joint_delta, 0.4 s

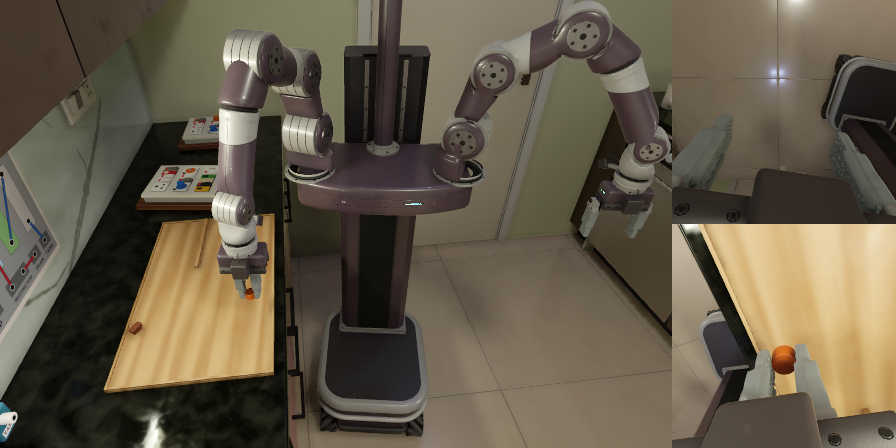R joints 19 14 38 105 0 22 -22, 364 -294 86, 0 0 -100, 5 -100 0, 22. L joints 70 13 33 99 0 35 -70, 181 526 137, 0 0 -100, 0 -100 0, 94. Torso joints 761. Base. Camera 1007 -50 770, -79 -6 -61, -6 100 -2

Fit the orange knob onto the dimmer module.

R656408521607495469349478 L500500500500500500499500 B500500500
